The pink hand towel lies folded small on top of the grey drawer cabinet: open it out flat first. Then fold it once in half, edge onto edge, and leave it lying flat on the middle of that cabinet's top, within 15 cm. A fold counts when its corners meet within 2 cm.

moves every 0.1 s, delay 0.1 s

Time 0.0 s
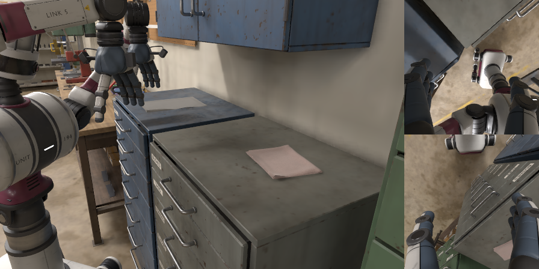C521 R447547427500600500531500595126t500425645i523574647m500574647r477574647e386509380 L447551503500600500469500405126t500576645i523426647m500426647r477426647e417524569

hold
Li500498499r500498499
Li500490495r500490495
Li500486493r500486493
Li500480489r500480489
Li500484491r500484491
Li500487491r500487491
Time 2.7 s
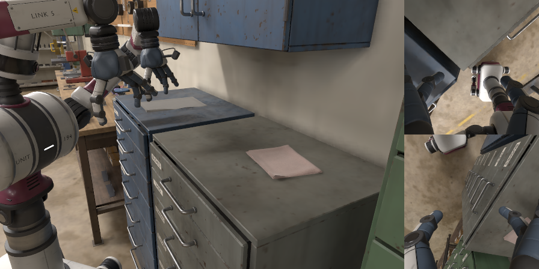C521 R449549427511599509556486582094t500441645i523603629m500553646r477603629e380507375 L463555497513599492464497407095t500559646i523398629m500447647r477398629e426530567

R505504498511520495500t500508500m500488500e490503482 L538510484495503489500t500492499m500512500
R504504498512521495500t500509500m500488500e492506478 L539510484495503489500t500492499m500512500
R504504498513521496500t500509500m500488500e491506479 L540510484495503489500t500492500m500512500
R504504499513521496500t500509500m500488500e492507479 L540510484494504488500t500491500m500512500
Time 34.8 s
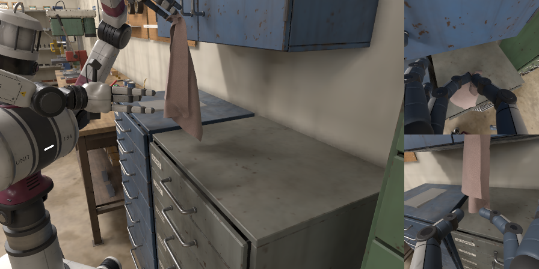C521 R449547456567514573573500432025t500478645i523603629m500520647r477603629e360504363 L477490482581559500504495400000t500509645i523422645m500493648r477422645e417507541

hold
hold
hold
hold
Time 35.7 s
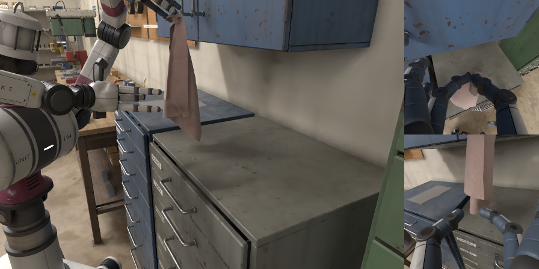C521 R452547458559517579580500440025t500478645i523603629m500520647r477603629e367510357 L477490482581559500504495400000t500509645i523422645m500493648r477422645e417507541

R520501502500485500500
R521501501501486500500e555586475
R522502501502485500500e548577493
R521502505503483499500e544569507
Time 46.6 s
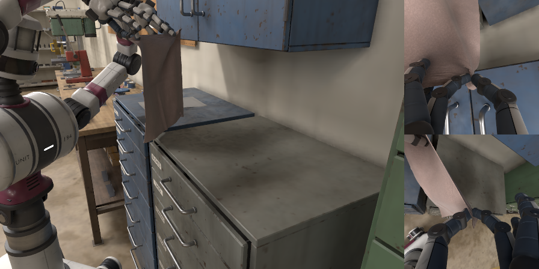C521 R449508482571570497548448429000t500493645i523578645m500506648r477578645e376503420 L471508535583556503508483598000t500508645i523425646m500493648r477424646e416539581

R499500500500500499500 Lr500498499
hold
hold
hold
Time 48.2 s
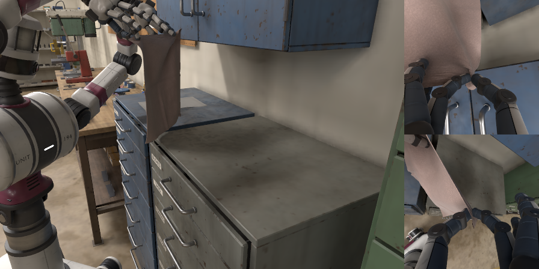C521 R448508482572569497547447429000t500493645i523578645m500506648r477578645e376503419 L471508535583556503508483598000t500508645i523423645m500493648r477423645e416539581

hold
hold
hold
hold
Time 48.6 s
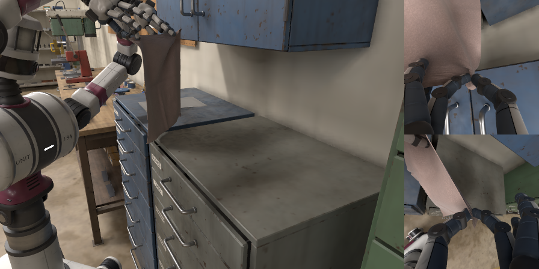C521 R448508482572569497547447429000t500493645i523578645m500506648r477578645e376503419 L471508535583556503508483598000t500508645i523423645m500493648r477423645e416539581

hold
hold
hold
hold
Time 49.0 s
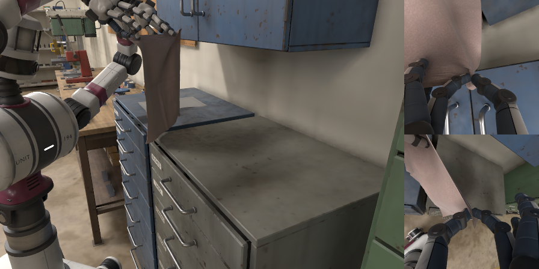C521 R448508482572569497547447429000t500493645i523578645m500506648r477578645e376503419 L471508535583556503508483598000t500508645i523423645m500493648r477423645e416539581

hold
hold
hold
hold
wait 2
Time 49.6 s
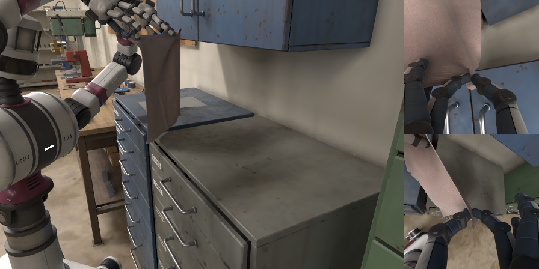C521 R448508482572569497547447429000t500493645i523578645m500506648r477578645e376503419 L471508535583556503508483598000t500508645i523423645m500493648r477423645e416539581

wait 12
R507507496e509503494 L507507497499499498500
R515515493e517506486 L515515493499498497500
R522521489e518506482 L522521490499498497500
R524522488501500499500e515505482 L524523488499498496500
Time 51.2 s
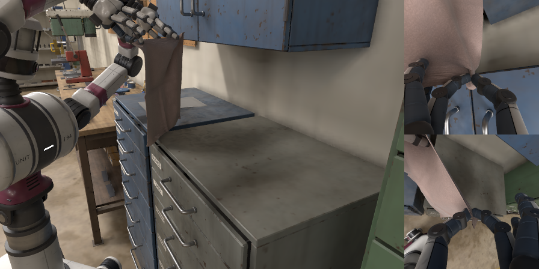C521 R454513479572569497547447429000t500493645i523578645m500506648r477578645e381504415 L477513532584554504505483598000t500508645i523423645m500493648r477423645e418542582

R524524488e514506482 L524524488499497496500
R526525487501500499500e515507482 L525526487499497497500t500480489m500532481
R528528485501499499500e516508481 L529528486498498499500t500483492m500527485
R529529485501499499500e516510480 L530529485498498500500
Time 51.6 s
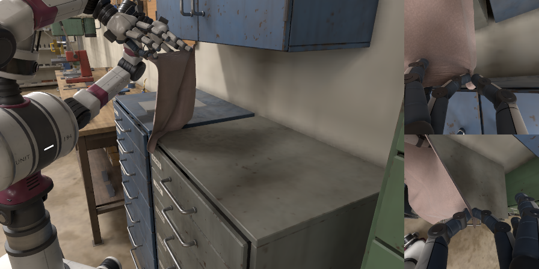C521 R465524474573568498547448429000t500493645i523578645m500506648r477578645e387507407 L488524527586550507501485599000t500508645i523423645m500493648r477423645e421546582

R531530484502499498500 L531531484499498500500t500480489m500532481
R533532483502499498500 L533532484499498500500t500477487m500536477
R534534482502499498500 L535534483498498501500t500474485m500540473
R536534482502499498500e519516483 L536534482498498501500t500471482m500543468
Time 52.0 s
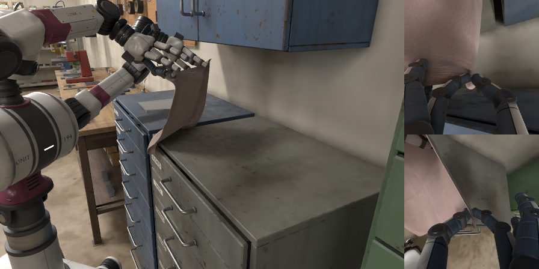C521 R477536468575567500547448428000t500493645i523578645m500506648r477578645e393511401 L500536521586551509498487599000t500508645i523423645m500493648r477423645e425548580

R536534482502499498500e517515486 L536534482499498501500t500469479m500546463
R536533482 L536533482499498501500t500468478m500547461
R535532482501500498500 L535531483498498501500
R535531482 L536530483498498502500
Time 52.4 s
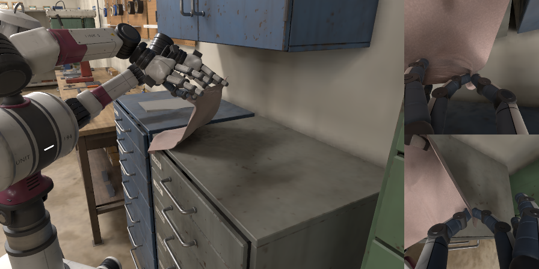C521 R494552459576565503546449428000t500493645i523578645m500506648r477578645e401519395 L517552513584553511494489599000t500508645i523423645m500493648r477423645e434549573

R536530482e518521494 L537529483498498502500
R537529482501500499500e519523495 L537529482497498503500
R537529482500500498500e518524496 L537529483497498503500
R536528482500500498500 L536528483497499503500
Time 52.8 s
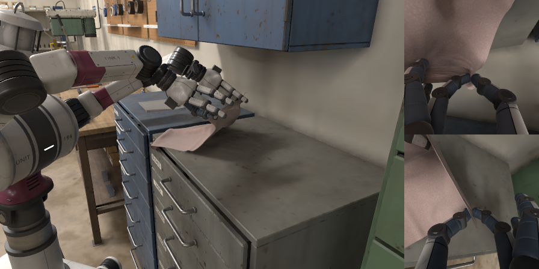C521 R508563453577564503546449427000t500493645i523578645m500506648r477578645e407526393 L531563506582556511492492599000t500508645i523423645m500493648r477423645e440549566

R535526483500500498500 L535526484497499503500
R534523483 L534523484497499503500
R531520484500500498500 L531520485498499503500
R529518485 L529517486499500503500
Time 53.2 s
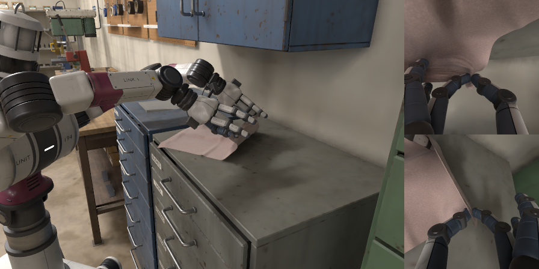C521 R523575445578562503545448427000t500493645i523578645m500506648r477578645e415538394 L547575498578561510490496599000t500508645i523423645m500493648r477423645e450552552

R528516486500501498500e512524505 L528514487499500503500
R527515487500501498500 L527513488499500503500
R526514487500500498500 L526513488500500503500
R525512488500500498500 L524513488500500502500
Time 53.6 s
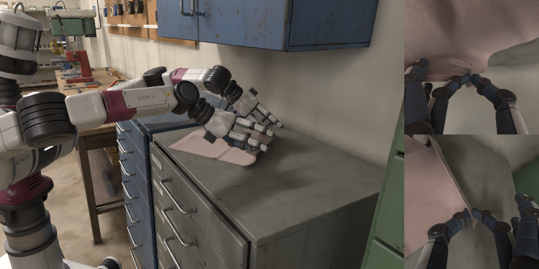C521 R535582440579561503544447427000t500493645i523578645m500506648r477578645e420548397 L558581493575566510491496599000t500508645i523423645m500493648r477423645e456554540

R523511489500500498500e509525511 L522510489499500502500
R520509490e508524513 L520509491499500502500
R517507492500500498500e506521513 L517507492500500502500t500472483i500501500m500542469r500501501
R513505493 L512506494t500477487m500537476
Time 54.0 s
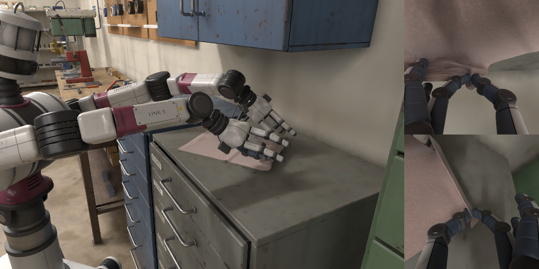C521 R543586436580560504543447427000t500493645i523578645m500506648r477578645e423556401 L566585489573568509491496600000t500508645i523423645m500493648r477423645e459556531

R507504496 L507503497t500476486m500538475
Lt500481490i500501500m500531482r500502500
Lt500480490i500499500m500532481r500501500
Lt500477487m500536477r500499499
Lt500478488m500535478r500499500
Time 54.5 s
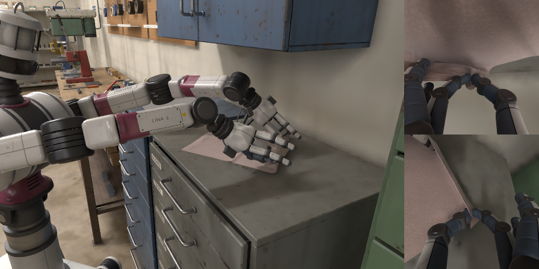C521 R545587435581559504542446427000t500493645i523578645m500506648r477578645e424560404 L569586488573568509491496600000t500508645i523423646m500493648r477423646e460557525

Lt500483492i500501500m500527485
Rt500529481i500502499m500457466r500502499 L500500500499500500500t500486493i500498499m500524487r500498499
R500500500501501500500t500511492i500512494m500478485r500512494 L500501500499501500500t500499497i500488494m500508494r500488494
Rt500490498i500518489m500506497r500518489 L501502500498502501500t500513499i500477486m500490498r500482489
R501501500502500499500t500482499i500517490m500518499r500517490 L501502500498502501500t500517500i500481489m500484499r500484490
R501501499t500480500i500512491m500521500r500512491 L501502500498502501500t500519501i500487491m500481500r500487491
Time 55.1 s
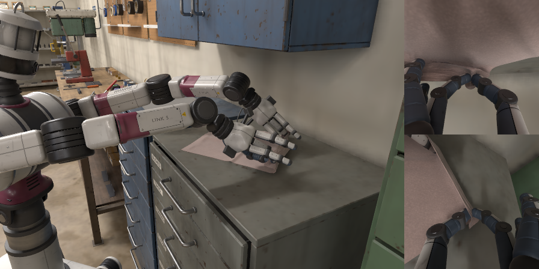C521 R545587435581559504542447426000t500490644i523590639m500507645r477590639e424560404 L569587488572569507493498600004t500512644i523410638m500490646r477411639e460558526

R501501499502500499500t500485501i500510492m500517501r500510492 L501502499497503500500t500511501i500491493m500488501r500491493
R501500499502500498500t500493501m500506501 L501502500497502500500t500505500m500495500
R501501499503500498500t500499500 L501502501498502500500r500495496
R503501497503500498500 L503502499498502500500r500497498
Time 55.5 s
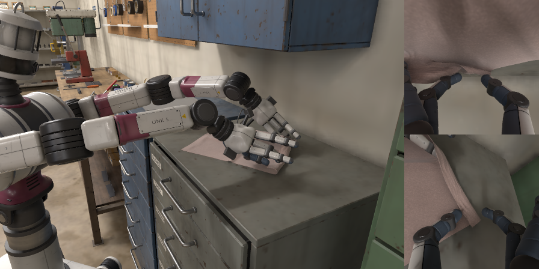C521 R546587435582557505541448425034t500474645i523601631m500525646r477601631e424560402 L569587488572569502496501600033t500526645i523399630m500475647r477401632e460559528

R505501497503500498500t500501500m500499500 L505502499498502500500
R507500495504501497500 L508501498498502500500r500499499
R510500492504501495500 L511500497498502499500
R512501489504500494500 L513500496498502499500
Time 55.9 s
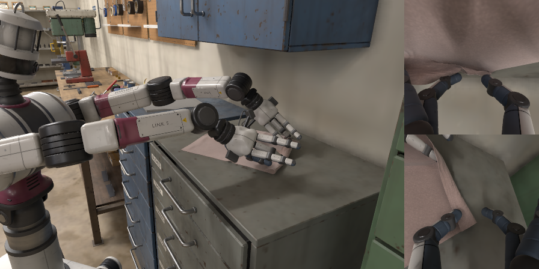C521 R548587433584554508539450422033t500474645i523602629m500525647r477602629e424561400 L571588488572569498498504600033t500526645i523398629m500475646r477398630e460560527

R512501489505500493500 L515501496498502499500
R512500489505501493500 L515501497498502498500m500501500
R510501490504500494500 L513500497499502497500
R507500493503500494500 L509499498499501497500
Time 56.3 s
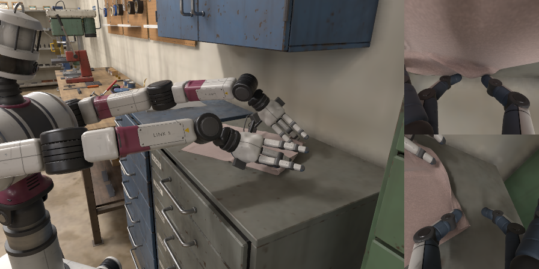C521 R553587429589545510534452419033t500474645i523602629m500524647r477602629e425564399 L577588486573568494502507600033t500526645i523398629m500475646r477398629e461562518

R503498494502500494500 L506498498500501497500
R500494496501500495500 L504494499500501495500
R498487496501500495500 L503487499500501494500
R498482497500500495500e498492488 L502482500501501494500
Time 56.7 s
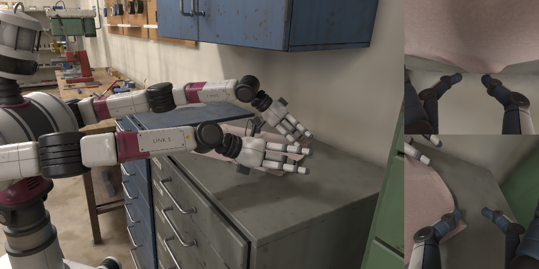C521 R554586426592537512529452417033t500474645i523602629m500524647r477602629e425563394 L580586485577563492504508600032t500526645i523398629m500476646r477398629e462562517

R498481497500500496500 L501480499501501493500
R499484497501500497500 L501484499501501494500
R500488499 L501489501
R500495499500500499500 L500495500500500498500
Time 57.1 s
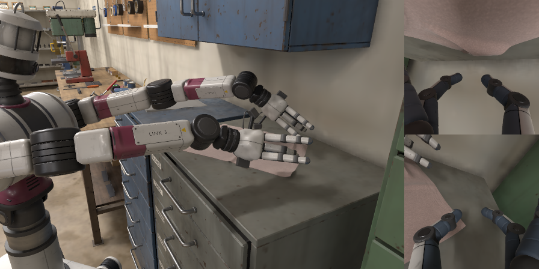C521 R554578425594532512527451417033t500474645i523602629m500524647r477602629e424561391 L581579485582557492506506600032t500526645i523397629m500476646r477398629e461560520

R500498500
R500500500 L500500500500500500500
hold
L500500500
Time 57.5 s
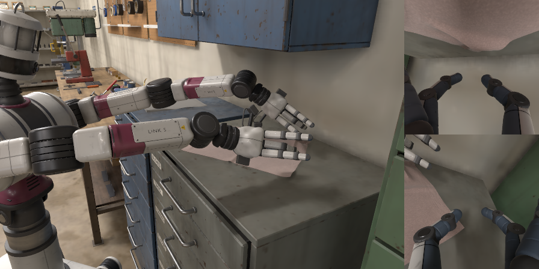C521 R554577425594531512527451417033t500474645i523602629m500524647r477602629e424560391 L581578485582556492506506600032t500526645i523397629m500476646r477398629e461560520

R498499501t500498500m500502500
R490497508502500504500
R479494516503501508500
R470492522504501510500
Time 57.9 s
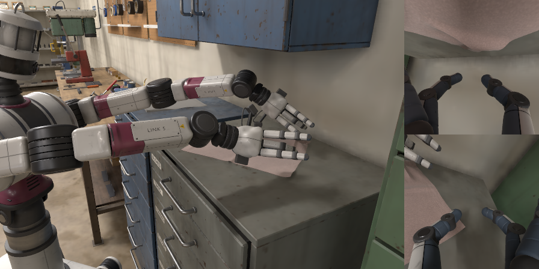C521 R551577427593534512528454416035t500473645i523602629m500526647r477602629e423556389 L581578485582556492506506600032t500526645i523397629m500476646r477398629e461560520

R466491525505501511500
R465492527506502513500
R463492528505502515500e492482499
R462492529505502515500
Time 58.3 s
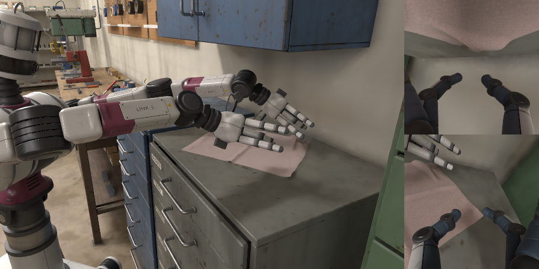C521 R537573437587548513532465412036t500472645i523602629m500526647r477602629e419546387 L581578485582556492506506600032t500526645i523397629m500476646r477398629e461560520

R463493528505502515500
R464496528505503515500
R465498527504503515500
R465501527503503516500e498493513
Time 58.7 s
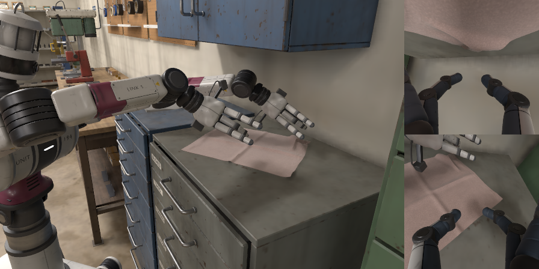C521 R521571449576564513535478409036t500472645i523602629m500526647r477602629e416539390 L581578485582556492506506600032t500526645i523397629m500476646r477398629e461560520

R465505528504503517500
R465508528504504517500
R465509528503504518500
R466509526502504517500
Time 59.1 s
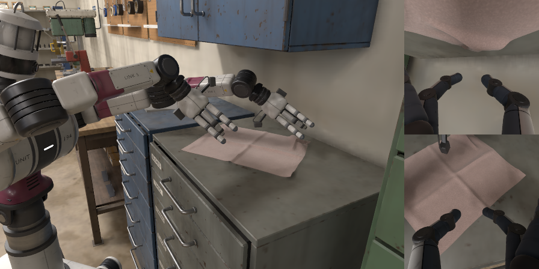C521 R507573459562578514534490406036t500472645i523602629m500526647r477602629e416538395 L581578485582556492506506600032t500526645i523397629m500476646r477398629e461560520

R468510525502504516500e502503519
R472510521501503514500
R477509518501503513500
R485505512501502509500
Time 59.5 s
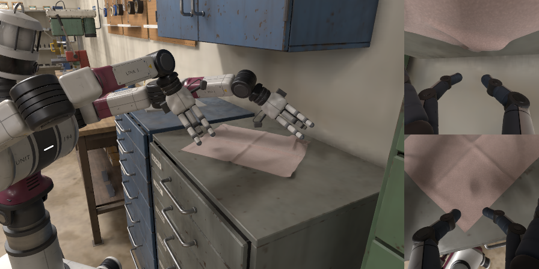C521 R493578469543589513530499405036t500472645i523602629m500526647r477602629e416538403 L581578485582556492506506600032t500526645i523397629m500476646r477398629e461560520

R490503508500501505500
hold
hold
hold
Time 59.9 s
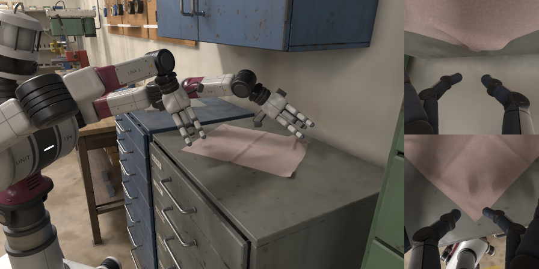C521 R489579473535593512527502404036t500472645i523602629m500526647r477602629e416538407 L581578485582556492506506600032t500526645i523397629m500476646r477398629e461560520

hold
L498502501500501502500t500496500m500504500
L496506503500502504500t500496499i500501500m500506499r500500501
L496508505501502506500t500485495i500503502m500521492r500502502
L495509505501502507500t500496499i500500499m500505499r500500501
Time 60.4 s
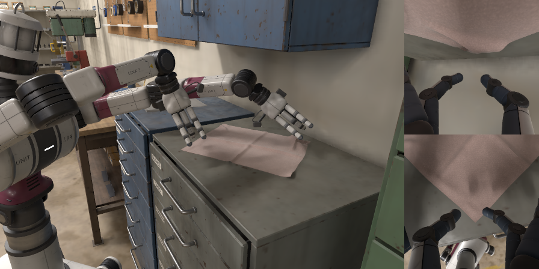C521 R489579473535593512528502404036t500472645i523602629m500526647r477602629e416538407 L580579485581558491507506600027t500524645i523398630m500479646r477397629e461560521

R500500500 L495509504501501506500t500487496i500503502m500518493r500504504
L496510503500501505500t500504502i500498499m500491504r500499499
L498511502500501503500i500498499
L499511501500500502500
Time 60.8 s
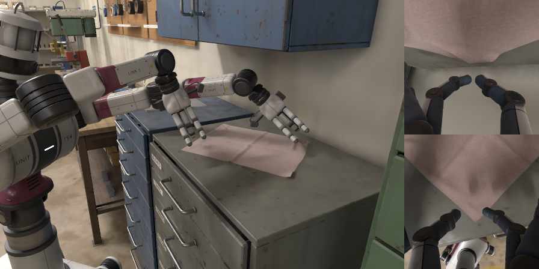C521 R489579473535593512528502404036t500472645i523602629m500526647r477602629e416538407 L578583487575565490509505599004t500514642i523400631m500493642r477399631e461561520

L499512501501500502500
L499512500i500499499
L500511500500500501500
L500509500
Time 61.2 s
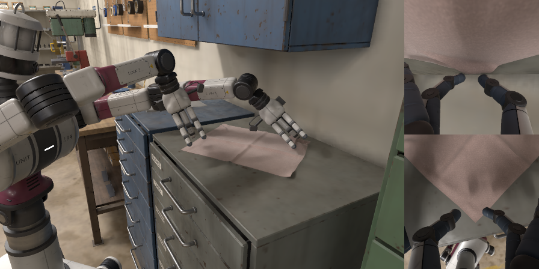C521 R489579473535593512528502404036t500472645i523602629m500526647r477602629e416538407 L578589487573567490509505599021t500521644i523399631m500481646r477398629e462563521

L500506500
L500503500
hold
hold
